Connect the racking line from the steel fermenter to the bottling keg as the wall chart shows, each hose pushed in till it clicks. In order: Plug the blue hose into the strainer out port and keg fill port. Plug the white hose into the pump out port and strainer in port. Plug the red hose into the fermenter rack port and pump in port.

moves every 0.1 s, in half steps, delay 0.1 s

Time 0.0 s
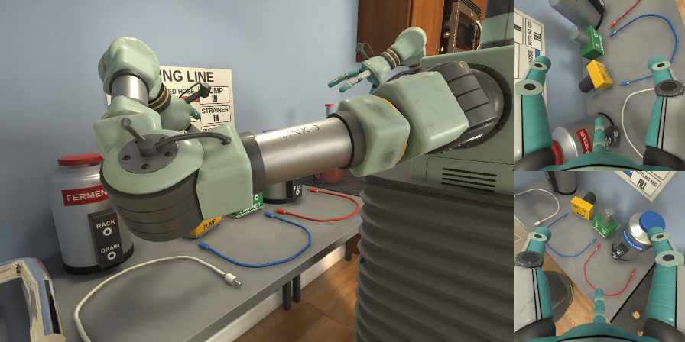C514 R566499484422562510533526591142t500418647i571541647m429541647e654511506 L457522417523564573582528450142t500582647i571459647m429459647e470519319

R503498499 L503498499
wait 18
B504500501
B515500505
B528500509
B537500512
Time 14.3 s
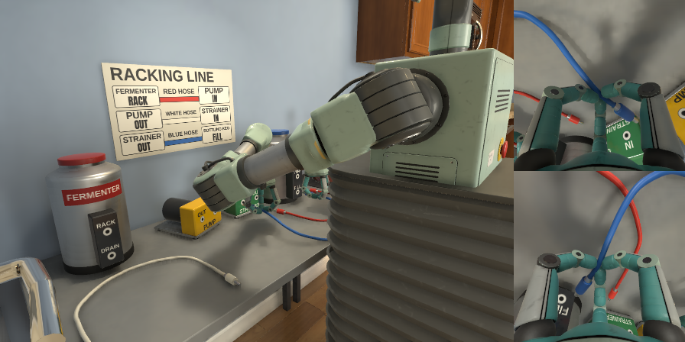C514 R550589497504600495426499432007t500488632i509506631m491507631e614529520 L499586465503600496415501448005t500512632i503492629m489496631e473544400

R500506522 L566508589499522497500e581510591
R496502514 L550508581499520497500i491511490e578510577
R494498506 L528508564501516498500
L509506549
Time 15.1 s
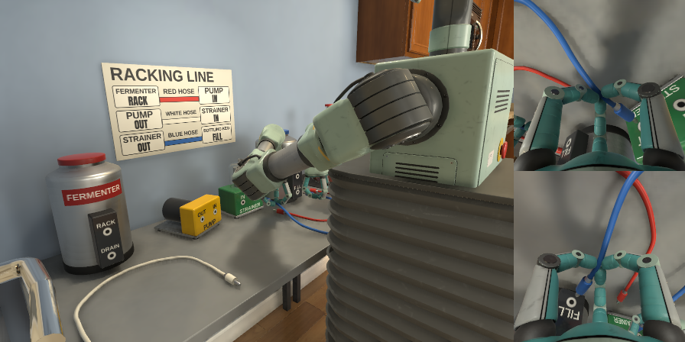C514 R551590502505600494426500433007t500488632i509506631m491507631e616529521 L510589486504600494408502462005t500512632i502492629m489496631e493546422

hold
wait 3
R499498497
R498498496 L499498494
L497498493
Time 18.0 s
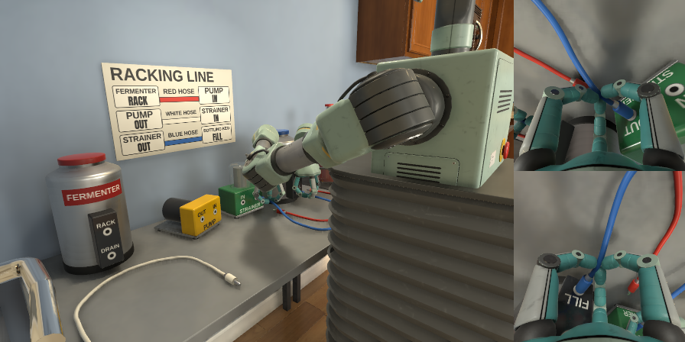C514 R543592510503600496425500434007t500488632i509506631m491507631e610529520 L505590495504600496410502457005t500511632i502492629m489495631e499543428

R488496511502500501500 Lm517509487
hold
R493494507 L493494500m518509487
R496494502 L496494495
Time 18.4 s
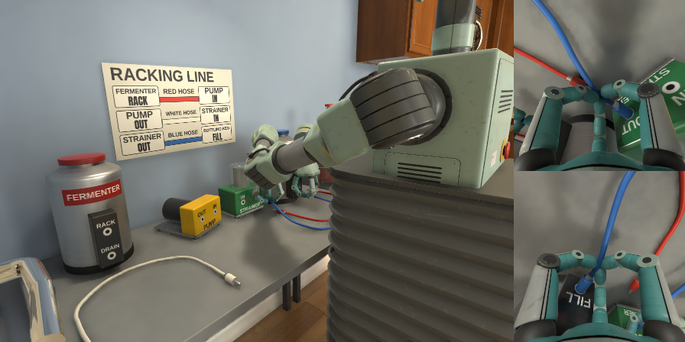C514 R542592511503600496425500434007t500488632i509506631m491507631e610529520 L504590496503600497410501456004t500511632i502492629m490495631e500542429

R499494497 L501494491
R502494494 L505496489500500500500m518509486
R504494493 L508496488
R505492492 L508496488
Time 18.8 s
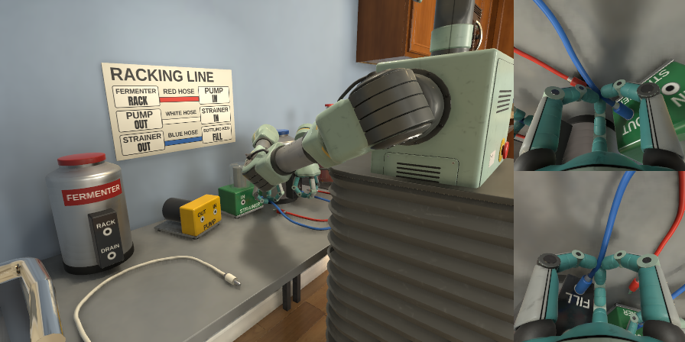C514 R542592510502600497425500434007t500488632i509506631m491507631e610529520 L504590495503600497410501456004t500511632i502492630m490495632e499543428

L508494488i491512489
hold
R502494494
hold
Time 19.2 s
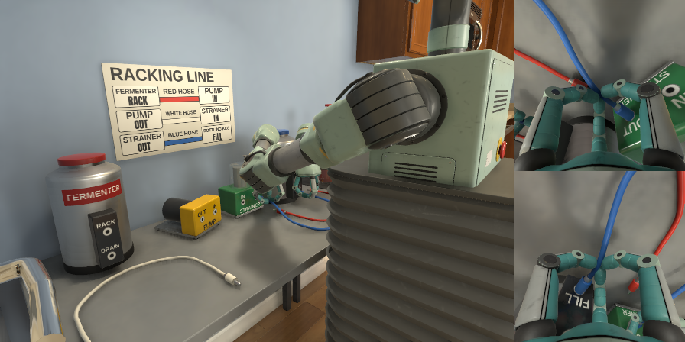C514 R543592510502600497425500434007t500488632i509506631m491507631e611529520 L504590495503600497410501456004t500511632i502492629m491495631e498543427

hold
Rt500510493i487492489m512491489 Lt500489492i492508491m514508489
Rt500500497i499498496m501498496 Lt500500497i504501498m502501496
Rt500487502i512506500m488506500 Lt500513500i517493502m488493500
Rt500483501i517509501m483508501 Lt500518502i521491503m483490501
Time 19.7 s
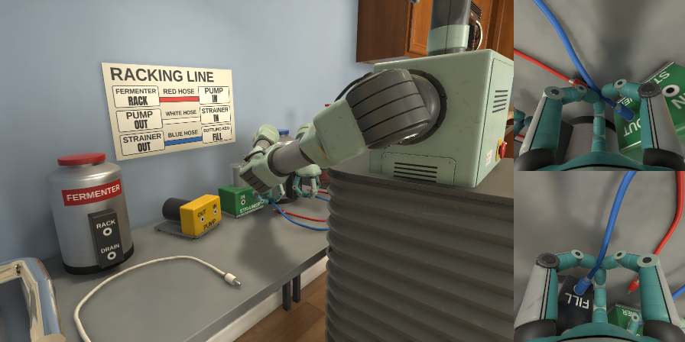C514 R543592510502600497425500434009t500486631i510506631m490507631e612529520 L504590495503600496410501456006t500513632i503492629m491494631e498543427

Rt500483502i518510503m482509502 Lt500518502i524492504m482490502
Rt500492501i510506502m490505502 Lt500510502i513497502m490494502
Rt500498500i503502501 Lt500503501m496498501
Rm500500501 Lt500499499i501500500
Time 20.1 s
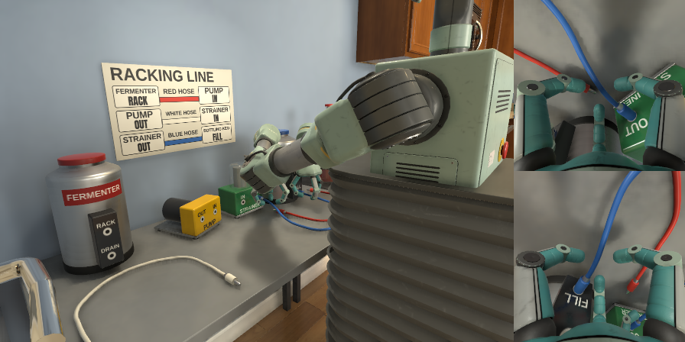C514 R543591509502600497425500434045t500469633i526515633m474515632e612529520 L505590494503600497410501456046t500532634i526485632m474485633e498543427

Lt500498498
Rm501500500
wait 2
R501494498 L499494497
R502490497 L501490496
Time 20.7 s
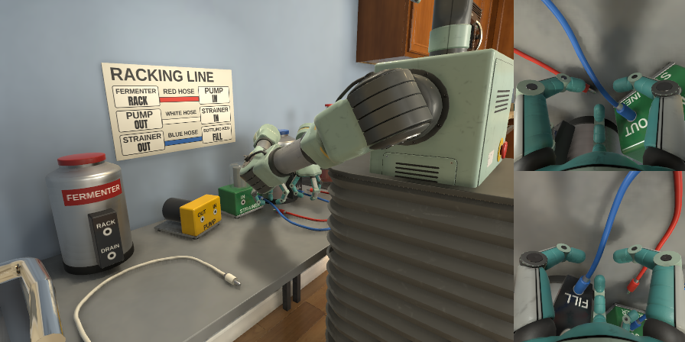C514 R543592509502600497425500434044t500470633i526515633m474515633e611529520 L505590494503600497410501456045t500530632i526485632m474485633e498543427

R505480492 L504480491
R511468483 L509468479
R517452470 L511456464
R521440457502498501500 L512448448502496501500
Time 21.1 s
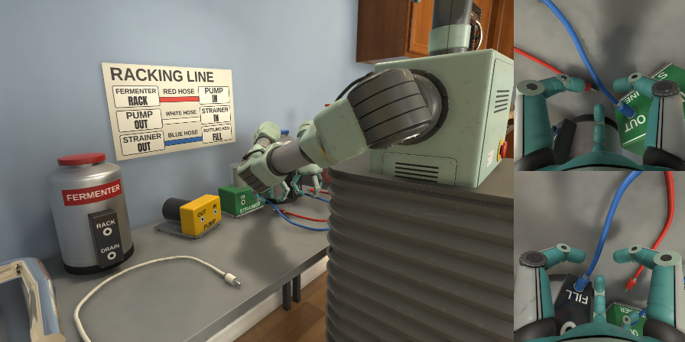C514 R544588508502600497425500434044t500470633i526515633m474515633e612528520 L506587493503600497410501456045t500530632i526485632m474485633e496543426

R518430440503496502500 L505448427503492502500e425468454
R506424425503496502500 L492456406503484502500e413468436
R490424420503496502500 L476468391502476504500e408472418
R480430420502494501500 L457480383501466503500e413480407
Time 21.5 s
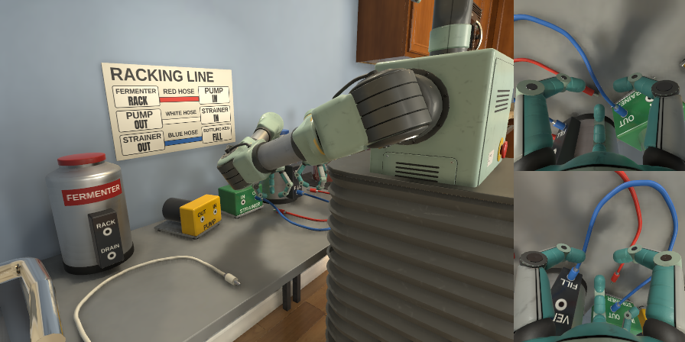C514 R546577498501600499426500433044t500470633i526515633m474515633e613523522 L506579481501600499413500451045t500530632i526485632m474485633e484538419

R477442433 L440488384502458501500e417484396
R480456451500496500500 L426490387500452500500e425484391
R486472470 L417494393500448500500e435486388
R494484484 L409496398498446499500e443486389
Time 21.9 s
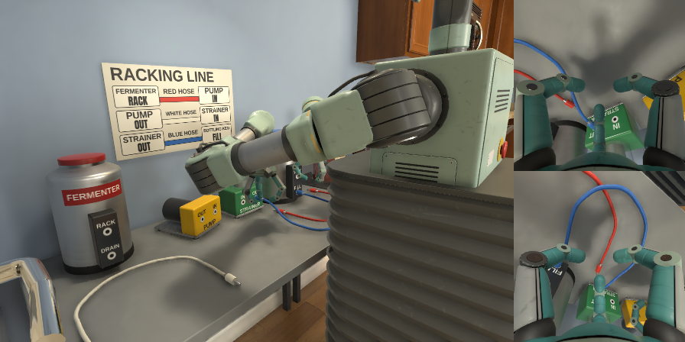C514 R543568488500600500428500431044t500470633i526515633m474515633e604518521 L496577462500600501427500431045t500530632i526485632m474485633e470535401

L403496403498446499500e452488387
L401496407498448499500e461492388
L399498410500448500500
L397500413500448500500
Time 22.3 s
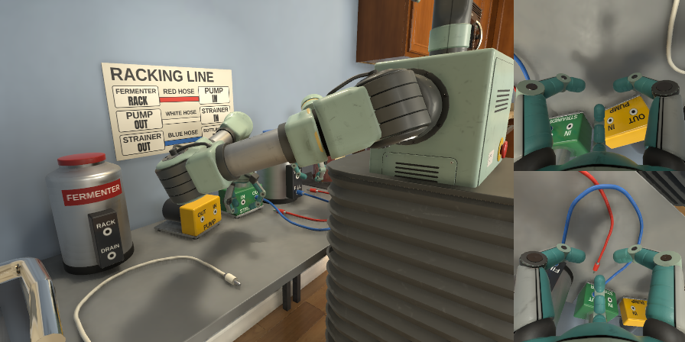C514 R542567486500600500428500431044t500470633i526515633m474515633e603517521 L479577445500600500452500412045t500530632i526485632m474485633e461533382

L393504418500448500500
L389508428500448500500
L385516439499448502500e497504438
L382524450499448502500e501510458
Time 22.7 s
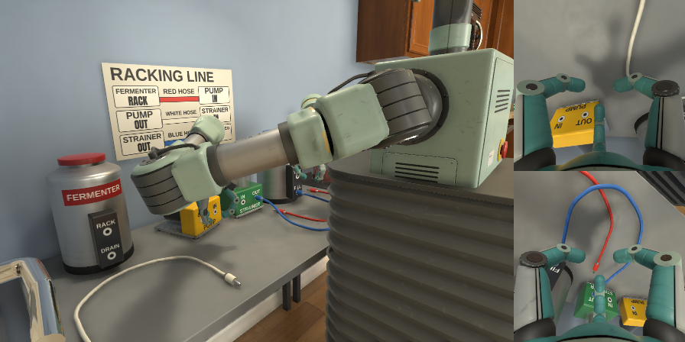C514 R542567486500600500428500431044t500470633i526515633m474515633e602517521 L460578432500600500481500402045t500530632i526485632m474485633e457531364

L379532459499448502500e505516474
L378536468500448500500e505518496
L384536472500450500500
L395534477499456502500
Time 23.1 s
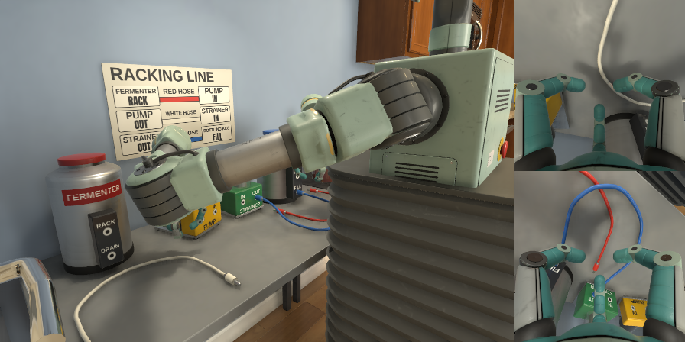C514 R542567486500600500428500431044t500470633i526515633m474515633e603517521 L439584426501600500512500401045t500530632i526485632m474485633e457532358

L417526481501464503500
L443518489501476503500
L467508493501486503500
L483502496501492503500
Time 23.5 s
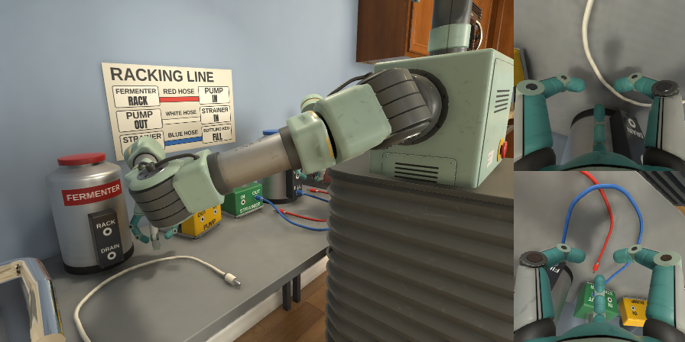C514 R542567486500600500428500431044t500470633i526515633m474515633e602517521 L425589423501600500532500405045t500530632i526485632m474485633e458534360

L494498498
hold
hold
hold
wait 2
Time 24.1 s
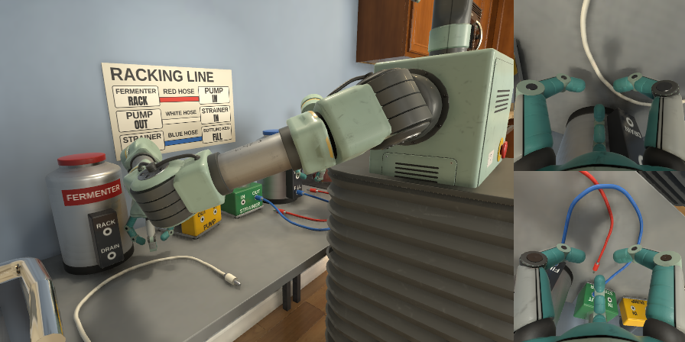C514 R542567486500600500428500431044t500470633i526515633m474515633e602517521 L424589422500600500534500406045t500530632i526485632m474485633e458534360

R504498501 L504496501
hold
L503496502
L503496502
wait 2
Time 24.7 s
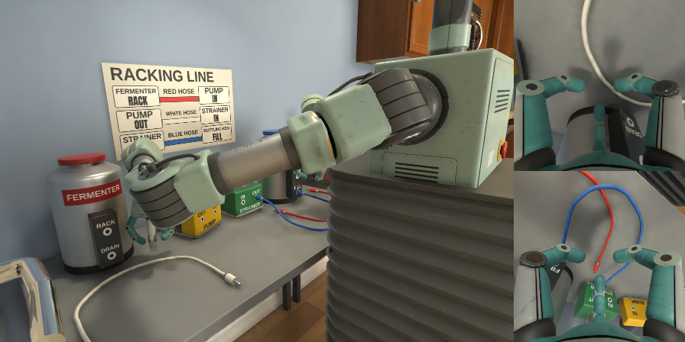C514 R542567487500600500428500431044t500470633i526515633m474515633e603517521 L424589423500600500534500406045t500530632i526485632m474485633e458534361

L503504499500498500500t500499500i497501500m503502500
L503514499t500492500i496502500m505503500
L503530499500494500500
L502540501500492500500t500495500i496503500m505503500
L502546501t500498500i496503500
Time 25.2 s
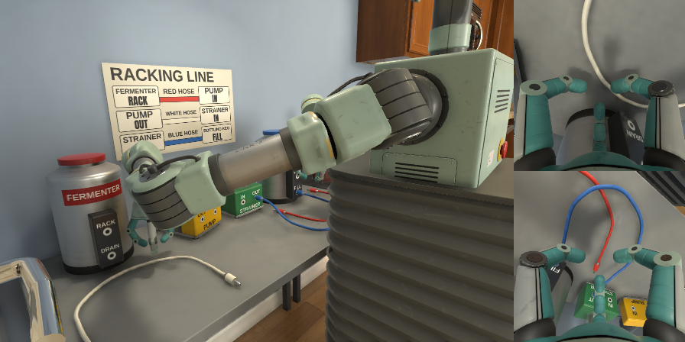C514 R542567487500600500428500431044t500470633i526515633m474515633e603517521 L424592423500600500535500406036t500524632i523486632m477487633e458535361

L502544501500496500500t500501499i498501499m502501498
L503536499t500496497i493504496m507504495
L503530499500498500500t500501500i498501499m502501499
L503520499t500497499i494504498m506504498
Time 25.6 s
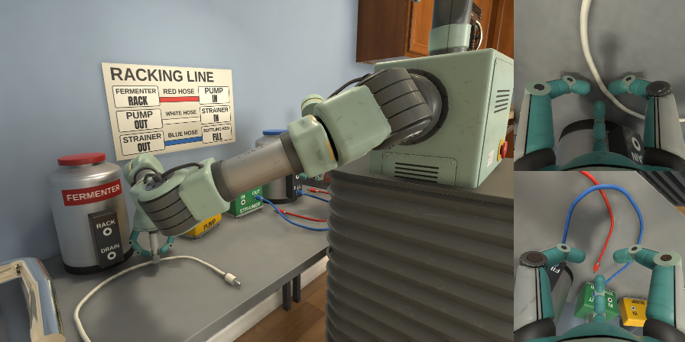C514 R542567487500600500428500431044t500470633i526515633m474515633e603517521 L424600423500600500538500408028t500522631i519489631m481489631e460539362

L503512499t500501502i502499503m497498503
Lt500498500i498501500m502501500
L503500499t500501501i503498502m496498502
hold
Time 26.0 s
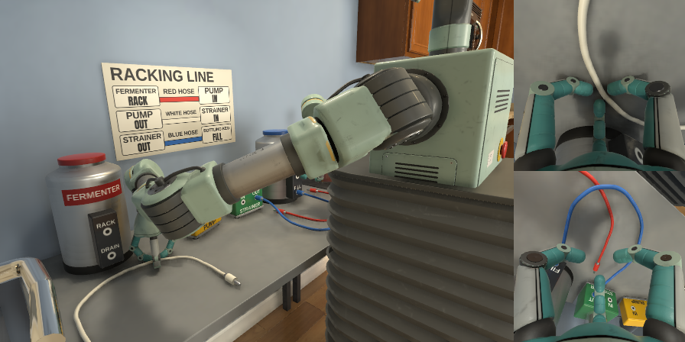C514 R542567487500600500428500431044t500470633i526515633m474515633e603517521 L424603423500600500539500408023t500521631i516491631m484491631e460541363

Lt500502502i503498502
Li503498502m497498502
Li503498502
Lt500495501i497502501m503501501
Lm504502501
hold
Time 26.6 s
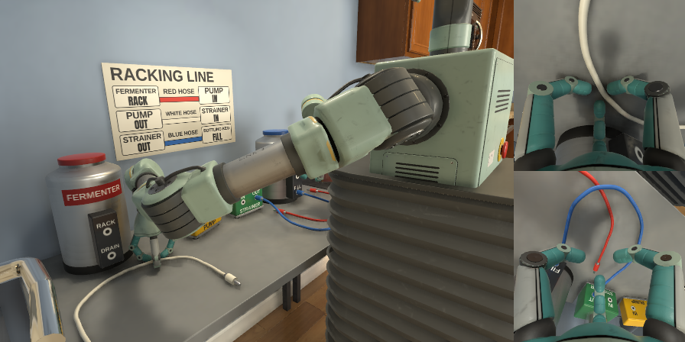C514 R542567487500600500428500431044t500470633i526515633m474515633e603517521 L424602423500600500539500408024t500519633i517490632m482490632e460541363

Lt500496500i496502500m504502500
Lt500497500i496502500m504502500
Lt500496500i496502500m504502500
Lt500497500i496502500m504502500
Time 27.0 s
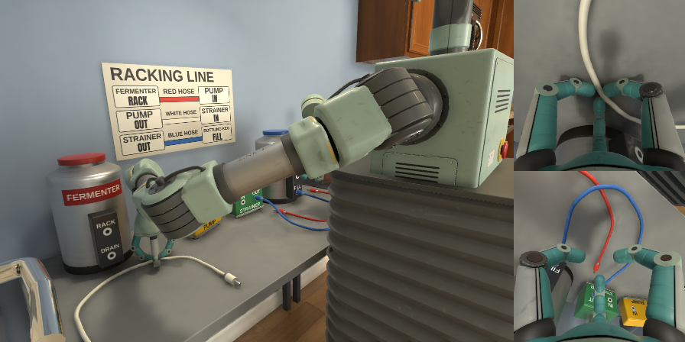C514 R542567487500600500428500431044t500470633i526515633m474515633e603517521 L424602423500600500539500408013t500514632i513493632m487492632e460541363

Lt500496500i496502500m504502500
Lt500496500i496502500m504503500
Lt500498500i496503500m504503500
L504500498t500499499i499501499m501501499
L504494498t500494496i492505494m508505494
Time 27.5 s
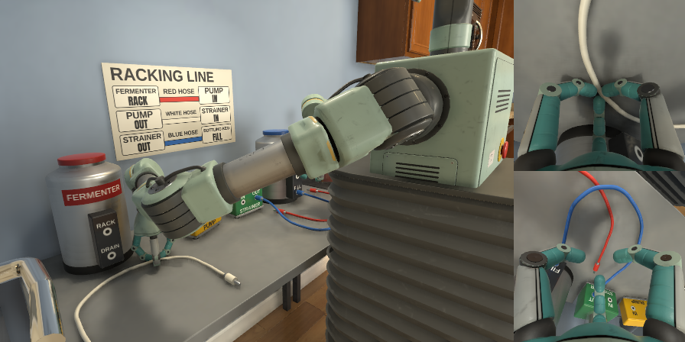C514 R542567487500600500428500431044t500470633i526515633m474515633e603517521 L424602423500600500539500408009t500513634i511494634m489493634e460541363

L505482496t500488492i486508488m514508488
L509462494502502501500t500485489i481511484m518511484
L515440488502504504500
L522420481502506504500t500486490m517511485
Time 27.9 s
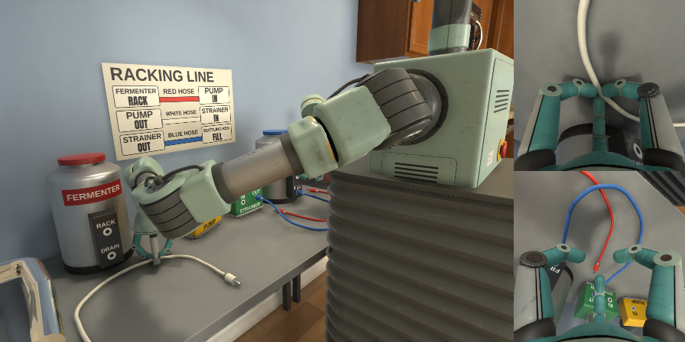C514 R542567487500600500428500431044t500470633i526515633m474515633e603517521 L424600423500600500539500408008t500512633i510494633m490493632e460540362

L530406472504508505500i482510485
L537396465506510506500
L544392462506514506500
L547388461506518506500
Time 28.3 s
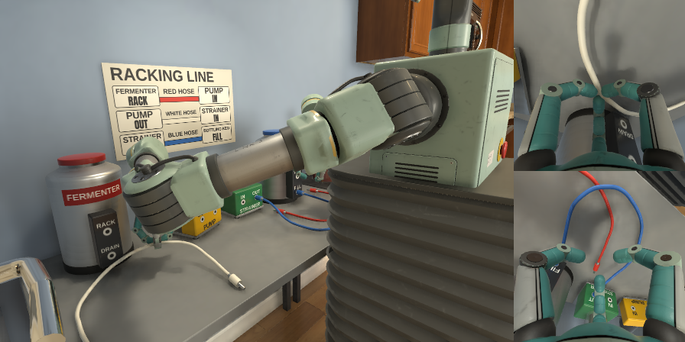C514 R542567487500600500428500431044t500470633i526515633m474515633e603517521 L428586419497600503534503406007t500512633i510494633m490493632e458533352

L547388464505524508500
L545386467505532510500
L546384473506538513500e498454463
L546382477505544515500e498452470
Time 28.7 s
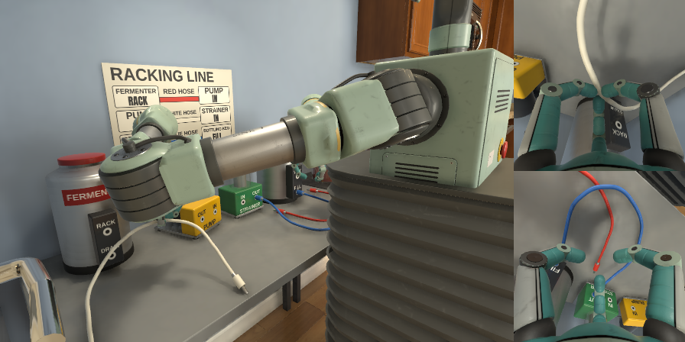C514 R542567486500600500428500431044t500470633i526515633m474515633e603517521 L435568413492599507522508403007t500512633i510494633m490493632e456523342

L545382482505550515500e498452477
L544382483503552517500e498448482
L542386487502556518500
L543394492501558520500
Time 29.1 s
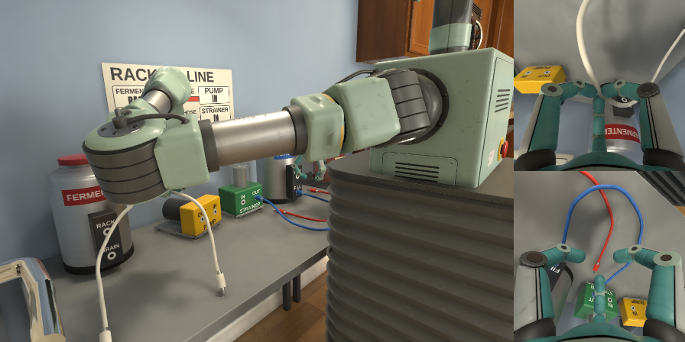C514 R542567486500600500428500431044t500470633i526515633m474515633e603517521 L442548410486598513493512401007t500512633i510494633m490494632e456514336

L540406500499562521500
L540416512495566523500
Re500500500 L537426520492570523500e493458529
L537432524488574526500e494450527
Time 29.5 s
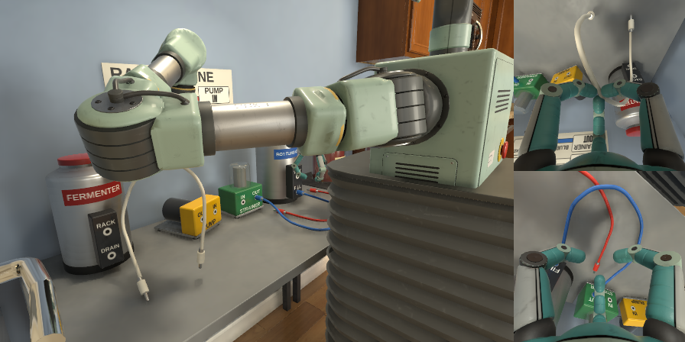C514 R542567486500600500428500431044t500470633i526515633m474515633e603517521 L449532409479596519457509410007t500512633i510494633m490493633e456507336

L536434526488574526500e496444524
L537436527487576527500e497448527
L536436529489576528500e498454532
L535438527489576528500e499460528
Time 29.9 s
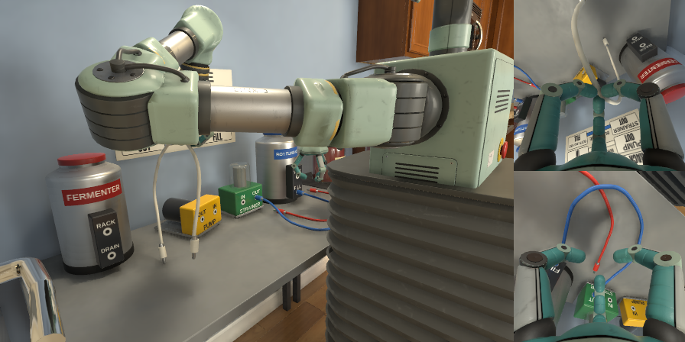C514 R542567487500600500428500431044t500470633i526515633m474515633e603517521 L454521414474594523423495437007t500512633i510494633m490493633e455498340

L529446529487574527500e499466528
L521454526485574526500e501468524
L517468525483574527500e499482528
L508478524481572528500e498490525
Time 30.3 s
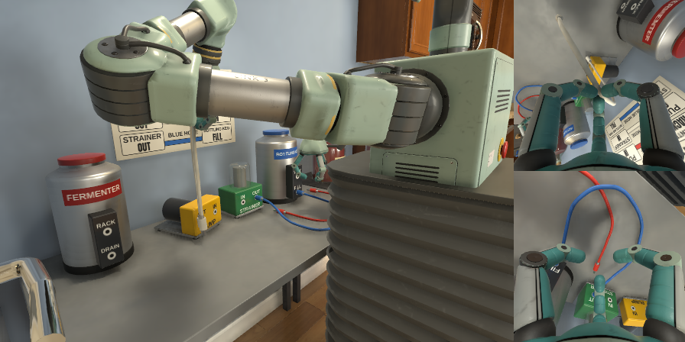C514 R542567487500600500428500431044t500470633i526515633m474515633e603517521 L459512419471591529406477477007t500512633i509494633m490493633e455491344

L504488524480572530500e497500527
L501494524480572530500
L499498523478572531500e495510526
L499498523478572531500m518511484
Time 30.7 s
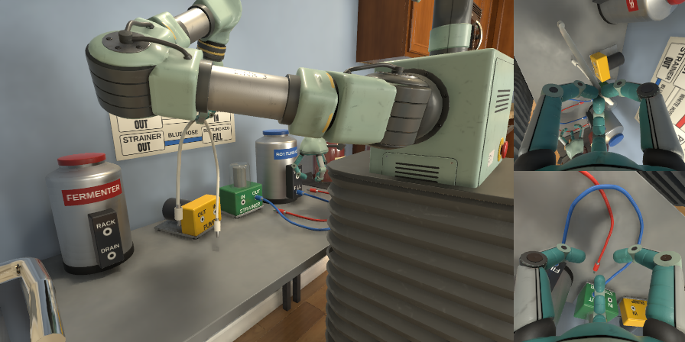C514 R542567487500600500428500431044t500470633i526515633m474515633e603517521 L460509423468590531410461521006t500512633i508494632m490493633e455490348

L499498523478572531500e497510527
L499498523478572531500t500485489i486511486e496514524
L499496521479568529500
L500496519481562526500
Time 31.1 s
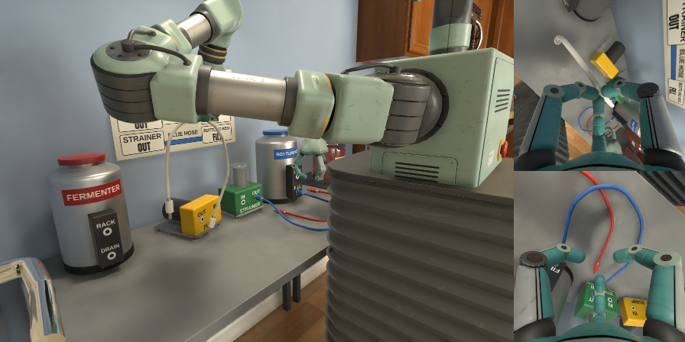C514 R542567487500600500428500431044t500470633i526515633m474515633e603517521 L459509427466588533436452560005t500512633i506494632m490493633e454491351

L500496514486548522500
L501496510490534515500e498510511
L503498507493522510500e500500507
hold
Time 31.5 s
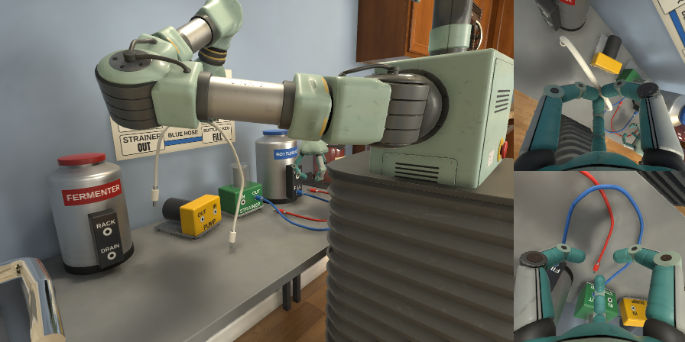C514 R542567487500600500428500431044t500470633i526515633m474515633e603517521 L458509430465587536464453580005t500512633i506494632m491493633e454494354

hold
L503496499500502500500
hold
hold
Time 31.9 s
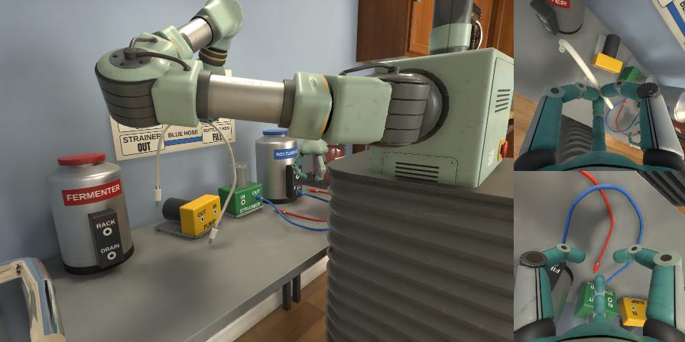C514 R542567487500600500428500431044t500470633i526515633m474515633e603517521 L458509431465587536470453583005t500512633i505494631m491493633e454493354

hold
hold
hold
hold
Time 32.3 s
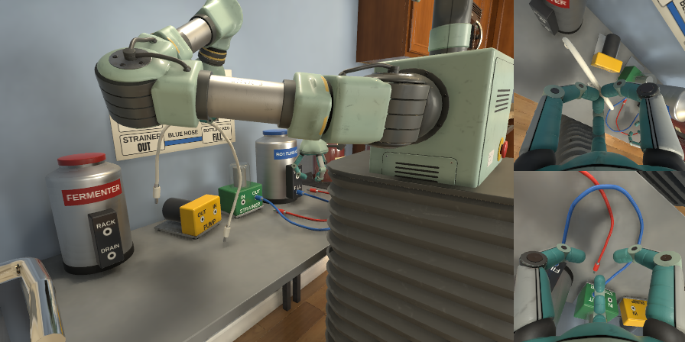C514 R542567487500600500428500431044t500470633i526515633m474515633e603517521 L458509431466587536470453583005t500512633i505494631m491493633e454493354

hold
Lm517512485
hold
hold
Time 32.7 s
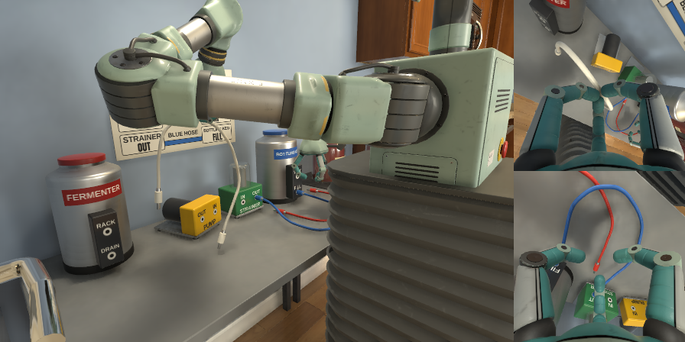C514 R542567487500600500428500431044t500470633i526515633m474515633e603517521 L458509431466587536470453583004t500512633i504494631m491493633e454493354

hold
hold
Li487511487
hold
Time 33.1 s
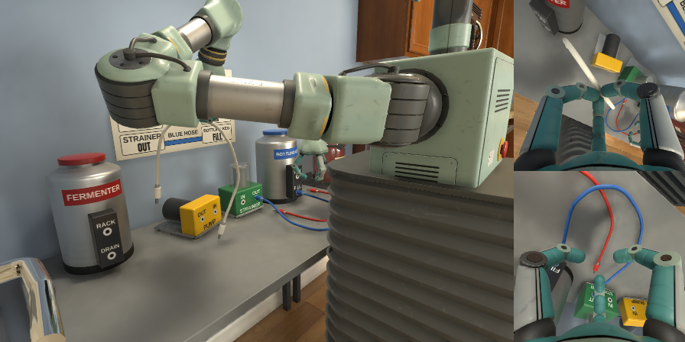C514 R542567487500600500428500431044t500470633i526515633m474515633e603517521 L458509431466587536470453583004t500512633i504494631m491493633e454493354

hold
hold
hold
hold
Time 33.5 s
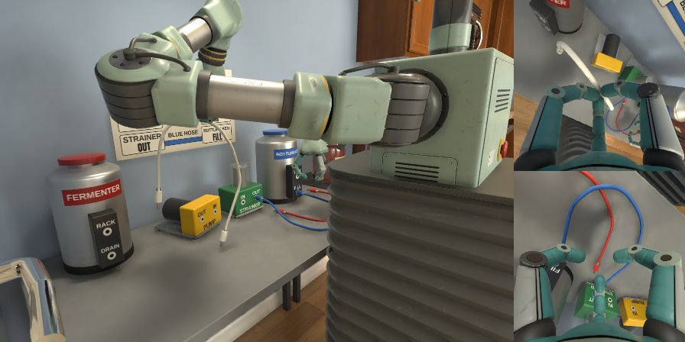C514 R542567487500600500428500431044t500470633i526515633m474515633e603517521 L458509431466587536470453583004t500512633i504494631m491493633e454493354

hold
hold
hold
hold
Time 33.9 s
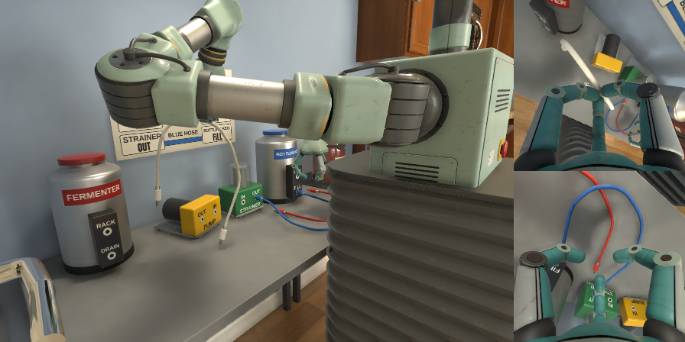C514 R542567487500600500428500431044t500470633i526515633m474515633e603517521 L458509431466587536470453583004t500512633i504494631m491493633e454493354

hold
hold
hold
hold
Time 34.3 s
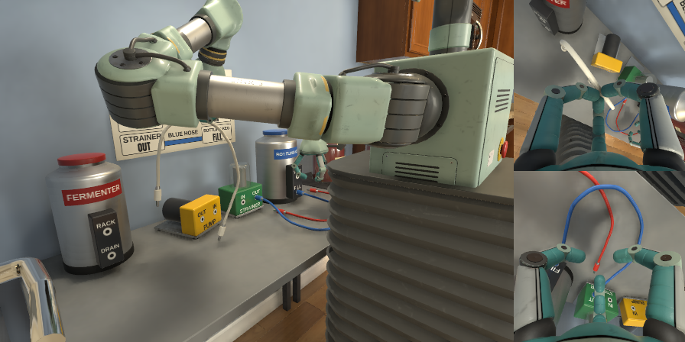C514 R542567487500600500428500431044t500470633i526515633m474515633e603517521 L458509431466587536470453583004t500512633i504494631m491493633e454493354

hold
hold
hold
hold
